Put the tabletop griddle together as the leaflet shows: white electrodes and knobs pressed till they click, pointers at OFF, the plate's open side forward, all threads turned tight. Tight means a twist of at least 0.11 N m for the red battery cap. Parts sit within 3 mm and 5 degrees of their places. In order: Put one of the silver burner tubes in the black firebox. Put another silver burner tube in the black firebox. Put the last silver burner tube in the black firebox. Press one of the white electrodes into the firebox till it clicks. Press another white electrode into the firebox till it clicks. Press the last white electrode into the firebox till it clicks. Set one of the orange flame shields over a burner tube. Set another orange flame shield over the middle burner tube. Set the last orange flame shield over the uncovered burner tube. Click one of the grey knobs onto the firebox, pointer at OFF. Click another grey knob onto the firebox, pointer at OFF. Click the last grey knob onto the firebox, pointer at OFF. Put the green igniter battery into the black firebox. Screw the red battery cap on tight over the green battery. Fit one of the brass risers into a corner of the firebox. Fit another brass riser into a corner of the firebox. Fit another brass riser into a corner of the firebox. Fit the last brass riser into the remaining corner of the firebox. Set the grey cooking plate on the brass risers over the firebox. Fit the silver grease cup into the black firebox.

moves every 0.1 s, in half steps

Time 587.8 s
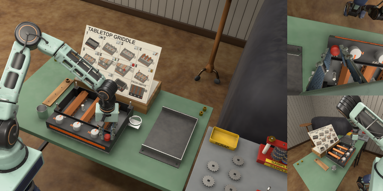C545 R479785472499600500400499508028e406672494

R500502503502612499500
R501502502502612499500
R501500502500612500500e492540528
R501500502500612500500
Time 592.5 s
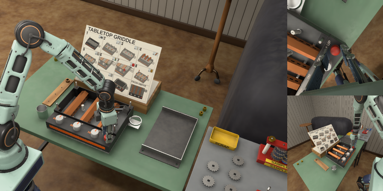C545 R478786472500600499548500412035e414656475

R502498499501386502500e519480463
R500500500501388502500
R500500500500386500500
R500500500500386500500
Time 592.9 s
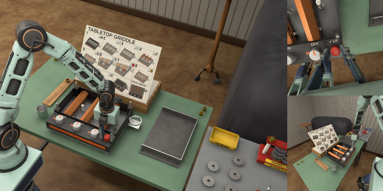C545 R478785472500600500598500478035e419652466

R500500500500386500500e515490469
R500500500500386500500
R500500500500384500500
R502500499500386500500
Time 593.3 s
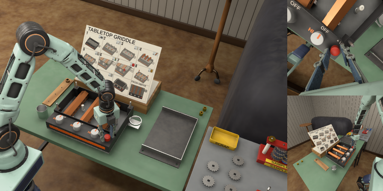C545 R478785472500600500580500560035e422650459

R500500500500386500500e515496474
R501500502500388500500
R500500500500394500500
R500500500501420502500e517498470
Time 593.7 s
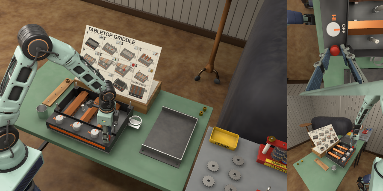C545 R479785472500600500509500600035e425649453

R500500500501448502489e515498471
R501500502500476500500
hold
R500500503500500500500
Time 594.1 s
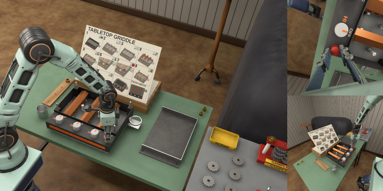C545 R479785472500600500485500599029e427649450

hold
R498500501500500500494
hold
hold
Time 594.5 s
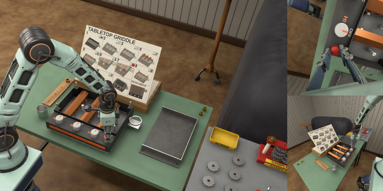C545 R479785472500600500485500599028e427649449

R498500501500520500500e505500490
R498500501500542500500
R498500501500572500500
R498500501500598500500
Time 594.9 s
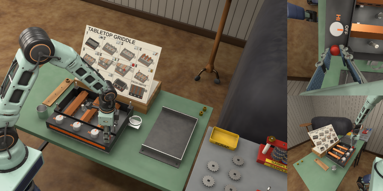C545 R479785472500600500515500599028e427649450

R498500501500612500500
R498500501500614500500
R498500501500616500500
R498500501500614500500
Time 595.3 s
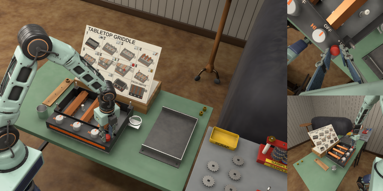C545 R479785472500600500584500554028e424649455

R498500501500614500500
R498500501500610500500
R498500501500584500500
R498500501500554500500
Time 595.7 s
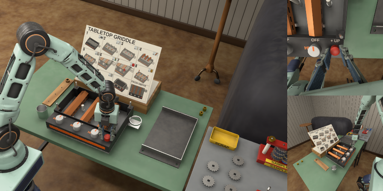C545 R478786472500600500598500482028e422650460

R498500501500540500500
R498500501500538500500e489504518
R498500501500538500500
R498500501499542498500
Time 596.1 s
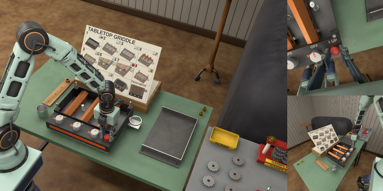C545 R478786472499600500588501453028e420651463

R498500501500570500500
R498500501500598500500
R498500501500612500500
R498500501500608500500
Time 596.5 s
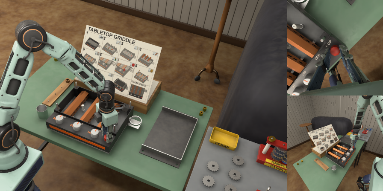C545 R478786472499600500541500409028e417653469

R500500503500582500500
R500498503500554500500
R500498503500540500500e488510520
R500498503500538500500
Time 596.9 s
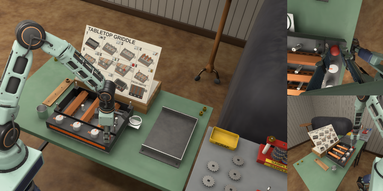C545 R478786472499600500494500400028e415656474

R500498503500536500500
R500498503500542500500
R500498503500570500500
R500498503500598500500
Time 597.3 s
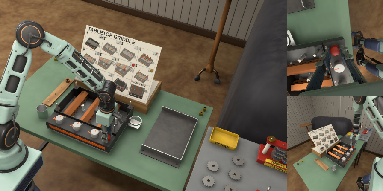C545 R478786472499600501458500409028e413658478

R500498503500612500500
R500498503500614500500e481532545
R500498503500614500500
R500498503500614500500
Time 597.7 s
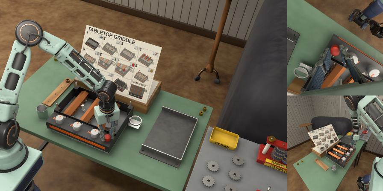C545 R478786472499600501404500471028e410664486

R500498503500616500500
R500498503500610500500
R500498503500584500500e488532529
R500498503500554500500
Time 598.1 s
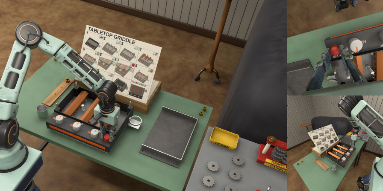C545 R479786472499600501411499545028e407671493

R500498503500542500500
R500498503500538500500
R500498503500538500500
R501498502500542500500
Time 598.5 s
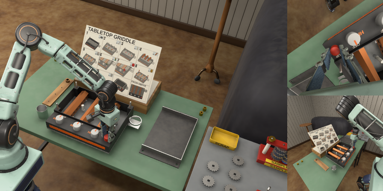C545 R479786472499600501428499570028e406674496

R501498502500568500500
R501498502500596500500e491536526
R500498500500610500500e486552536
R500498500500608500500
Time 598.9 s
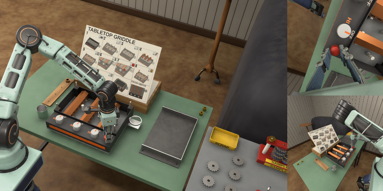C545 R479786472499600501485499599028e404682501

R498498501500584500500e491534521
R500498503500556500500
R500498503500530500500
hold
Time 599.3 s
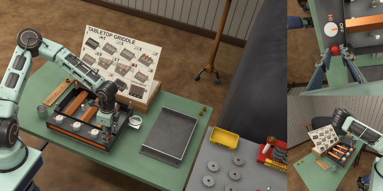C545 R479786472500600501530499595028e403687504

hold
R500500500500500500500
hold
hold
hold
R500500500500500500500
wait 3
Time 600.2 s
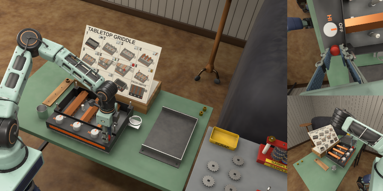C545 R479786472500600501532499595028e403687504

R500500500500498500510
R500500500500498500507
hold
R500500497500500500500
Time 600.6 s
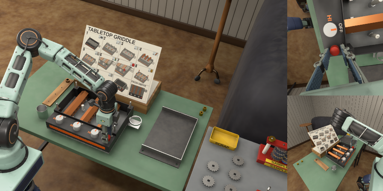C545 R479786473500600501531499595036e403687504

hold
R500500500500486500500
R500498503500468500500
R501498502500440500500
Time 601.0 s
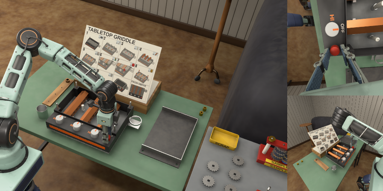C545 R479786473500600501520499598036e403685504

R500500500500410500500e507474484
R500500500500392500500
R500500500500386500500
R498500501500384500500e511464475
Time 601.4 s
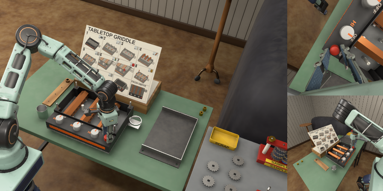C545 R479786473500600501448499585036e405678499

R498500501500384500500
R498500501498386501500
R500500500500386500500e513464468
R500500500500386500500
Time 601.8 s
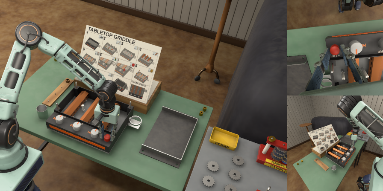C545 R479786473499600501401499515035e407670493

R499498498500386500500
R500498500500384500500
R500500500500384500500e516470463
R499500498498386501500
